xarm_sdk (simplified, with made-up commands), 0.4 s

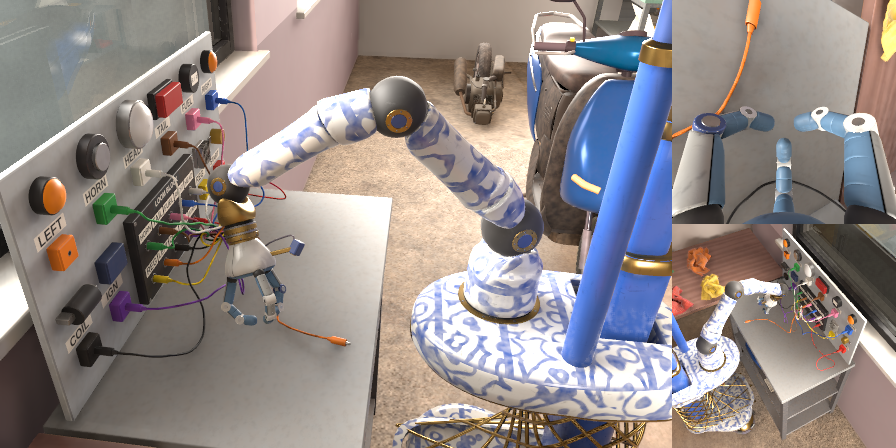R 492 187 57, -32 42 -85, 43 86 27, 26, tips 0 -20 133, 18 10 133, -18 11 132. Base. Camera 264 972 742, 11 -85 -51, -99 -13 1
arm.set_servo_cartesian([492.1, 186.9, 56.9, 162.7, -27.2, 161.3])
arm.set_gripper_position(153)
arm.move_thumb(0.0, -20.4, 132.9)
arm.move_index(17.8, 10.5, 132.8)
arm.move_middle(-18.4, 10.6, 132.3)
base.move(0.0, 0.0, 0.0)

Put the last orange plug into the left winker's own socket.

arm.set_servo_cartesian([475.5, 181.5, 76.5, 163.1, -26.8, 166.6])
arm.set_gripper_position(96)
arm.move_thumb(0.0, -15.4, 132.9)
arm.move_index(13.8, 7.4, 132.8)
arm.move_middle(-14.4, 8.7, 132.3)
base.move(0.1, 0.0, 0.0)
